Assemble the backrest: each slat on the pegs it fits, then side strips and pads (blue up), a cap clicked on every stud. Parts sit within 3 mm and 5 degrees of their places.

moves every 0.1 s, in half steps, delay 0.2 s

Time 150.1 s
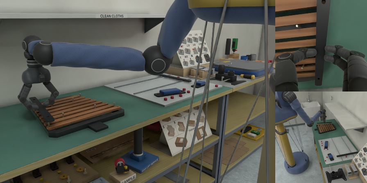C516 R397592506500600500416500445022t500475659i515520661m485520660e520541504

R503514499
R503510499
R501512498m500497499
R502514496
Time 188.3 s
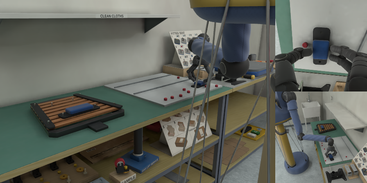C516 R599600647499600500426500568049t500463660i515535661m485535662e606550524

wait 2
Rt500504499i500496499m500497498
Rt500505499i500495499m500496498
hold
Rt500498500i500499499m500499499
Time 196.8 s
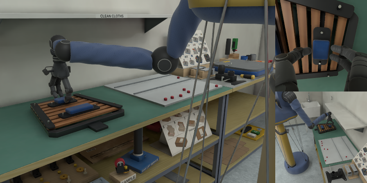C516 R409595545499600501432499573057t500459667i515539666m485539666e530543516

R501490498
R502478496
R502474496
R501476498
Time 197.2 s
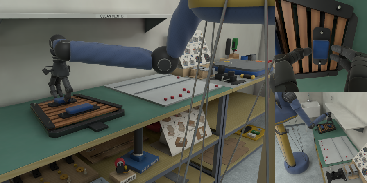C516 R409593545499600501432499573057t500460665i515539667m485539666e530543516

R501482498
hold
hold
hold
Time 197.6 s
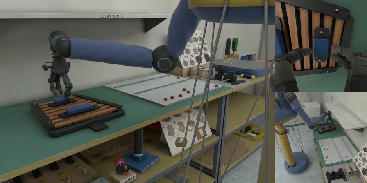C516 R409590545499600501432498573057t500460665i515539667m485539666e530542519

R517496501500498500500t500508494i500491494m500491494
R535496505500494500500t500512494i500487494m500488494
R558496509500488500500m500489495
R574496512500484500500t500506498i500492498m500492498
R589498517500482500500i500494499m500494499e578520518
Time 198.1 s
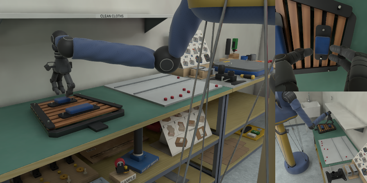C516 R413590546499600501430499572043t500466661i515532662m485532662e534543520

R599498519501480498500i500494500m500494500
R602498518499478497500t500503500i500494500m500495500
R602498518499478497500i500500499m500500499
R602500518501480498500t500505499i500499499m500499499
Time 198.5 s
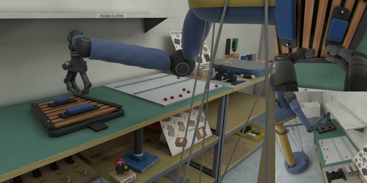C516 R432589550498600501421498562029t500472659i515523660m485524660e552548525

R602500518501480498500t500504500i500499500m500498500
R602498518499480497500t500500499i500499500m500499500e587506494
R602498518501478498500t500502499i500496499m500497499e585504493
R602498518501478498500t500502500i500499500m500499500e585504487
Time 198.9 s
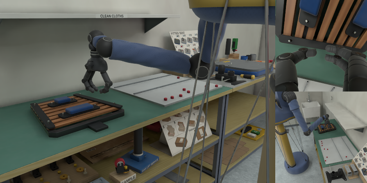C516 R454589554499600500412498548022t500477658i515521660m485521660e573551524

R602498518501480498500t500502500i500498500m500498500e583502483
R602498518501480498500t500505498i500496499m500496499e581498478
R602500518501480498500t500501501i500501501m500500501e579498472
R602498518501478498500t500500501e574496468
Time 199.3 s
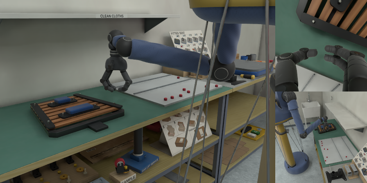C516 R477589559499600500406499533018t500478658i515519660m485519659e593552520

R602498518501478498500m500502501e571496465
R600498517501480498500i500501500e567494460
R600500517501480498500e564492457
R601498520501480498500e559492452
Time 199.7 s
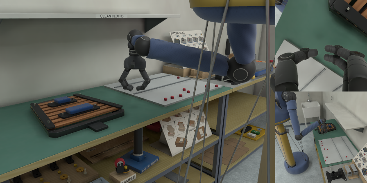C516 R499589563498600500401499517017t500480658i515519660m485519660e611551512

R600500517502480496500
R594502517502480496500
R584506514501482498500
R566516510501486498500
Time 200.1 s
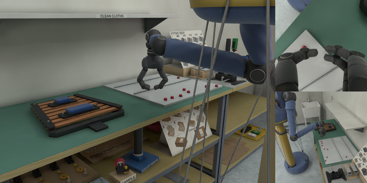C516 R522590568499600500400499501017t500479659i515519660m485519660e624550500

R548524507501490498500
R525526503
R509522500
hold
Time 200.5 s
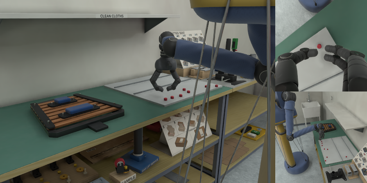C516 R537593571499600499401499489017t500479659i515519660m485519660e627550488

R500500500
hold
hold
hold
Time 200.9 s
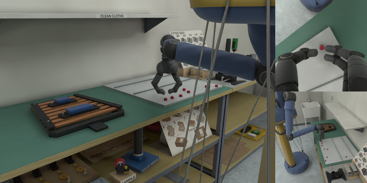C516 R538596571500600499401500489017t500479659i515519660m485519660e627550485

R499502497503504499500
R499506497503508499500e500500504
R501510498500512500500
R501514498500514500500
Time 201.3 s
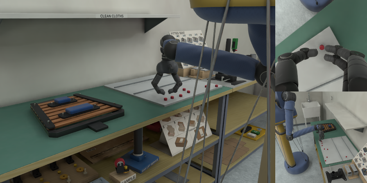C516 R538597571500600500400500491017t500479659i515519660m485519660e628550486

R499518497500512500500
R499522497500508500500
R501522498502504501500
R501520498502502501500
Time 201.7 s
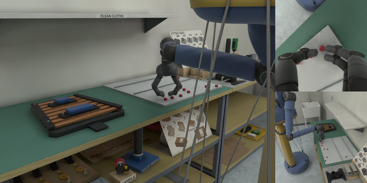C516 R538600571500600500400500500017t500479659i515519660m485519660e626550485

R499516497
R500512500
R501506498
hold
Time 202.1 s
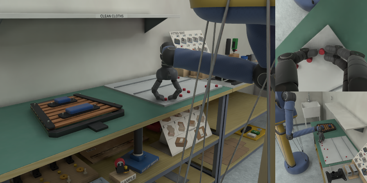C516 R538605571500600500400500502017t500479659i515519660m485519660e623551481

hold
R502500496t500505500i500496500m500495500
Re504498511
Ri500496500
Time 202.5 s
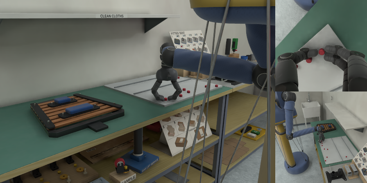C516 R538606571500600501400500502017t500480658i515519660m485519660e622551480

Rt500503501i500496501m500496501
R501498498t500498501i500501501m500496501
Rm500495500
Rm500495500
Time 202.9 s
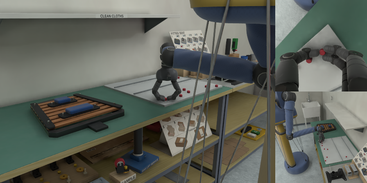C516 R538605571500600501400500502008t500484658i515515660m485514660e623551482

Rt500500499i500499500m500498500
Rt500502499i500498499m500499499
Rt500504499i500497499
R501498498m500499499
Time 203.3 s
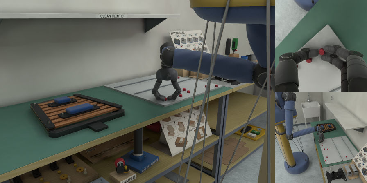C516 R538605571500600501400500502008t500482658i515516660m485510660e623551482

R501484498
R501466498i500497499m500498499
R495450497t500501499i500498499
R485440493
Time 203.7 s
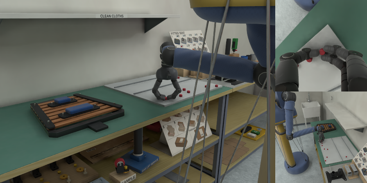C516 R538603571500600501400500502006t500484658i515515660m485510660e624551483

R463442490500498500500t500502499
R439454485i500497499
R419472480498496499500
R405488476497494501500t500503499
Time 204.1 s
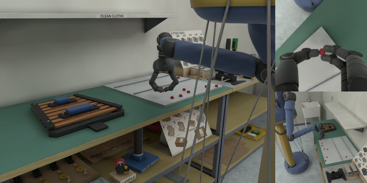C516 R532592570500600501400500501006t500484658i515515660m485510660e630548494

R397496475e433514540
R397496475499496502500
R399496476499494502500
R399496476499494502500
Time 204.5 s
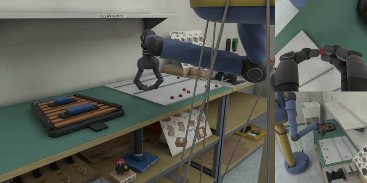C516 R511590565501600501400501498005t500484658i515515660m485510660e621550507

R397498475499496502500
R397496475499496502500e415510518
R399496476499494502500e414508515
R401496476499494502500e413508508
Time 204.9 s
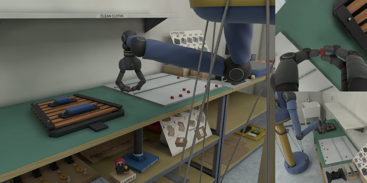C516 R486590560501600501400501494005t500484658i515515660m485510660e600552517

R400496474498496504500e411506501
R400496474498496504500e410502498
R402496475499494502500e409498496
R402496475
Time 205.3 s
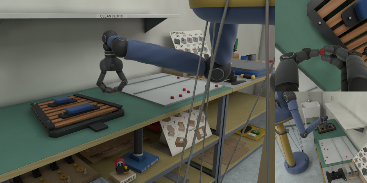C516 R466590555501600500400501491005t500484658i515515660m485510660e586553520

R401496476501496503500
R401494476501494503500
R400494474
R401496476501496503500
